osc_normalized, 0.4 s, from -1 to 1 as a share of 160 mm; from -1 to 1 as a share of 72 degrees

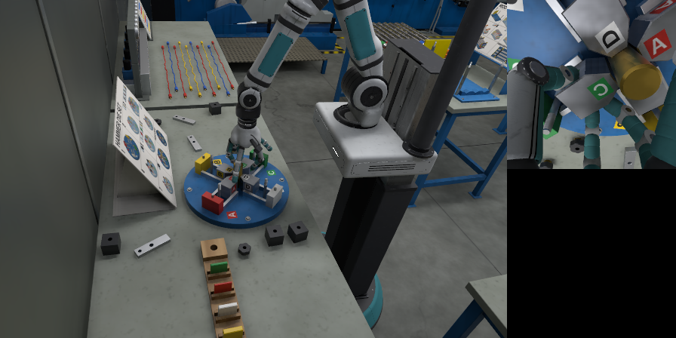R 418 -6 83, 1 3 -100, 76 -66 -1, 37, tips 0 -35 146, 111 -36 130, 12 18 145, -12 18 146, -112 -36 130. Base. Camera 602 956 835, -17 -76 -62, -98 16 8

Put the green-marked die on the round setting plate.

[0.000, -0.002, -0.061, 0.000, 0.000, 0.000, 0.72, 0.000, 0.000, 0.000, 0.000, 0.000, 0.000, 0.000, 0.000, 0.000, 0.000, 0.000, 0.000, 0.000, 0.000, 0.000, 0.000, 0.000, 0.000]
